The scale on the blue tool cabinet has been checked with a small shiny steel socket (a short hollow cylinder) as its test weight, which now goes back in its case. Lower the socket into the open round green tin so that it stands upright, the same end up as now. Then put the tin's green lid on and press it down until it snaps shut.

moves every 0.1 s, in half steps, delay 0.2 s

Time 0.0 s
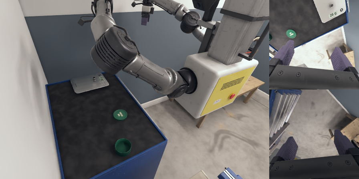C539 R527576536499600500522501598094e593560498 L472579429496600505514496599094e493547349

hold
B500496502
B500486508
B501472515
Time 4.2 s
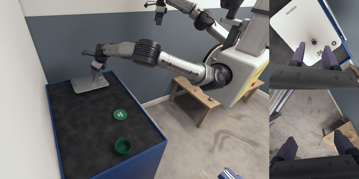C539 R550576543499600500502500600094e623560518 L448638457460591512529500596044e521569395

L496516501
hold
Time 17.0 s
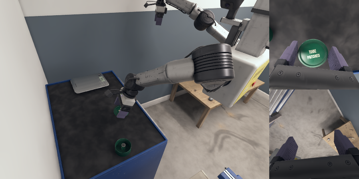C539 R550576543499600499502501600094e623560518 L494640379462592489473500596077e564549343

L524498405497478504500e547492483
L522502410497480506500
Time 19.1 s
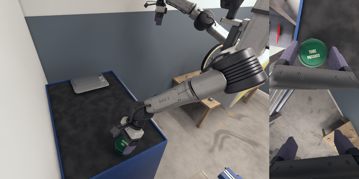C539 R550576543499600500502500600094e623560518 L500647338461588475446500584077e576549336

L500506500505500491500
L500508500505500491500
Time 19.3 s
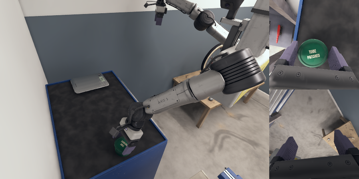C539 R550576543499600500502500600094e623560518 L500648338462589475446500584077e575550336

L498508502505500493500
L500506500505500495500
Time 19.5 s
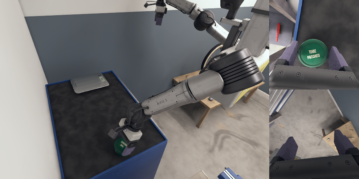C539 R550576543499600500502500600094e623560518 L500649337465591477446500584077e574550337

L500506500
hold
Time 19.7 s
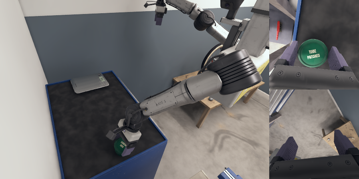C539 R550576543499600500502500600094e623560518 L500649338468592479446500584077e573551336

hold
L502510500
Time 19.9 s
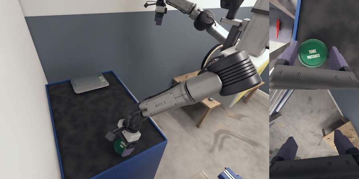C539 R550576543499600500502501600094e623560518 L500650337469593480446500584077e573551336

L502518500
L504524501
L502528502
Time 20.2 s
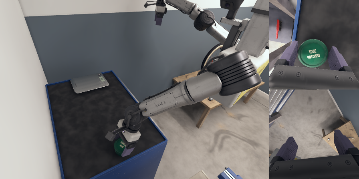C539 R550576543499600500502501600094e623560518 L499650337469593480446500584077e573551336

L504530503
L504534503
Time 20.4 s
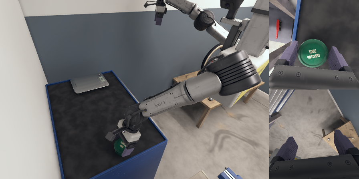C539 R550576543499600499502501600094e623560518 L500650337468593480446500584077e573551336

hold
hold
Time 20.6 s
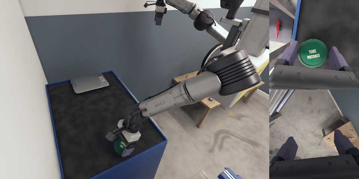C539 R550576542499600499502501600094e623560518 L500650337468593480446500584077e573551336

hold
L502514500
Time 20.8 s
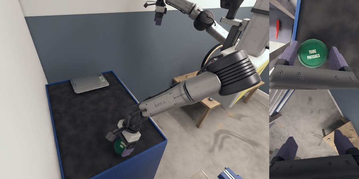C539 R550576543499600499502501600094e623560518 L499650337468593480446499584077e573551336

L500496500
L500490500
L498486500
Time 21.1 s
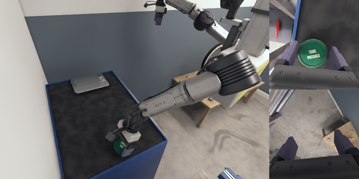C539 R550576543499600499502501600094e623560518 L499650337468593480446500584077e573551336

hold
L500496500
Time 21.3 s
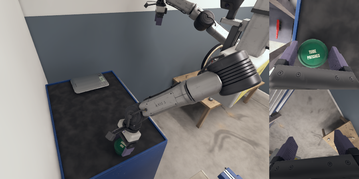C539 R551576543499600500502500600094e623560518 L500649338469593480446500584077e573551336

hold
hold
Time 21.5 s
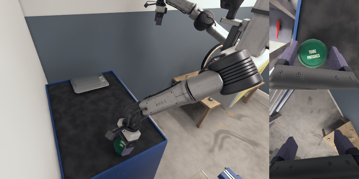C539 R550576543499600500502500600094e623560518 L499648337469593480446500584077e574551336

L500504500
L500510500
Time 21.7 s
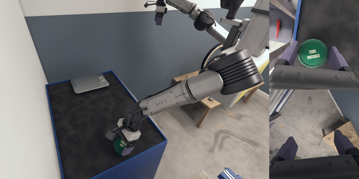C539 R550576543499600500502500600094e623560518 L499648338469593480446500584077e574550336

L500510500
L500508498
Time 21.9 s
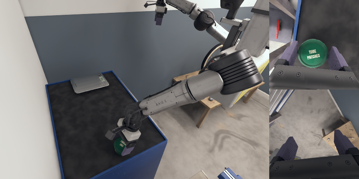C539 R550576543499600500502500600094e623560518 L499648338468593480446500584077e574551336

hold
hold
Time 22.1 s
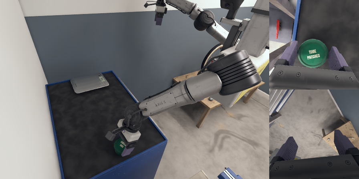C539 R550576543499600500502500600094e623560518 L499649338468593480446500584077e573551336

L500500502
hold
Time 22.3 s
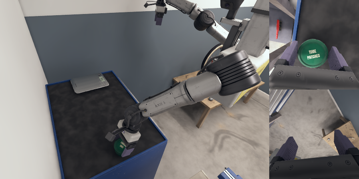C539 R550576543499600500502500600094e623560518 L499650337468593480446500584077e573551336

hold
L500500500500500500517
hold
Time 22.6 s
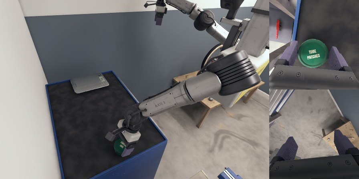C539 R550576543499600500502500600094e623560518 L499650337469593480446500584077e573551336

hold
hold
hold
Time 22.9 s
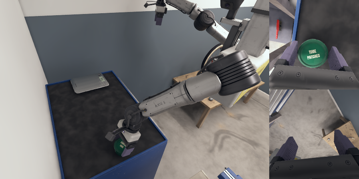C539 R550576543499600500502500600094e623560518 L499650337469593480446500584078e573551336

hold
L500498500
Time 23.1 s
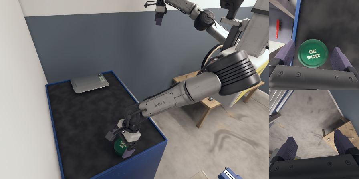C539 R550576543499600500502500600094e623560518 L499650337469593480446500584094e573551336

L500486500
L502470500
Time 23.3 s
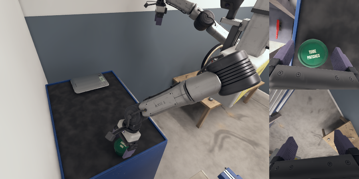C539 R550576543499600500502500600094e623560518 L499650337469593480446500584094e573551336

L506452503
L511438506
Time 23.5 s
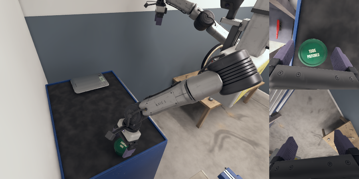C539 R550576543499600500502500600094e623560518 L500647338469593480446500584094e575550336

L517432511
L522434515
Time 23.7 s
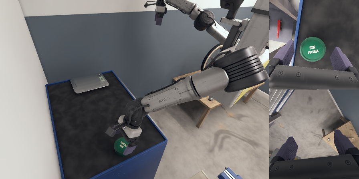C539 R550576543499600500502500600094e623560518 L500642338468593480446500584094e577548337

L526446516
L524458516e541488498
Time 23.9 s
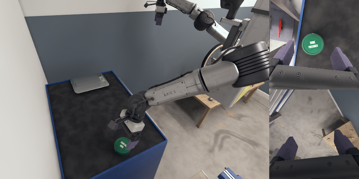C539 R550576543499600500502501600094e623560518 L502634339468593480446500584094e582545337

L520470513e538512477
L515480510500500498500e534532465
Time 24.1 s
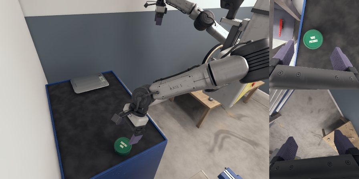C539 R550576543499600500502500600094e623560518 L505629341468593480446500584094e587542338

L507490505e518526474
hold
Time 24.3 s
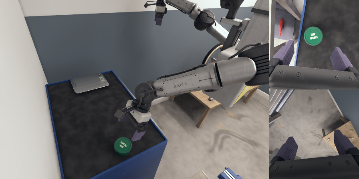C539 R550576543499600500502500600094e623560519 L507626342469593480446500584094e591543336

hold
hold
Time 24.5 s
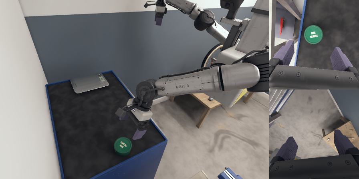C539 R550576543499600500502500600094e623560519 L508625343469593480446500584094e593546333

hold
hold
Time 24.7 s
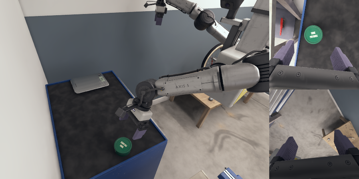C539 R550576543499600500502500600094e623560519 L508625343469593480446500584094e593546333

hold
hold
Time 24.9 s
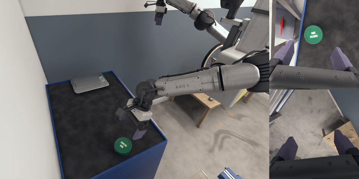C539 R550576543499600500502501600094e623560519 L508625343469593480446500584094e593546333

hold
hold
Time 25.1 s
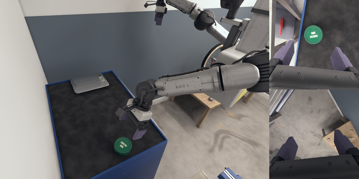C539 R550576543499600500502500600094e623560519 L508625343469593480446500584094e593546333

hold
hold
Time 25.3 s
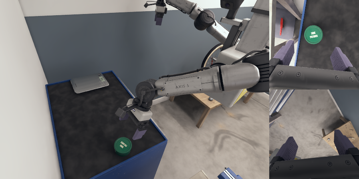C539 R550576543499600500502500600094e623560519 L508625343469593480446500584094e593546333

done
